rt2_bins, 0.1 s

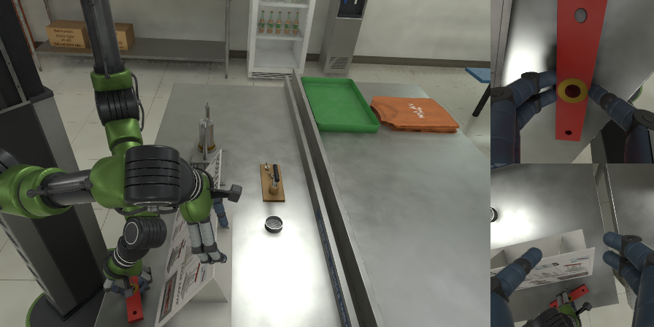R 578 70 342, 30 18 -94, 50 -87 -1, 67, tips 0 -43 145, 12 41 147, -12 42 147. L 342 -12 17, -3 6 -100, -55 -83 -3, 31, tips 0 25 144, 12 -23 146, -12 -23 146. Base. Camera 833 -235 853, -43 64 -63, 80 59 5

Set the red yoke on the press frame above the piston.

0 128 128 128 128 128 128 118 128 128 128 128 128 128 128 128 128 128 128 134 126 125 130 223 128 128 128 128 128 128 128 128 128 128 128 128
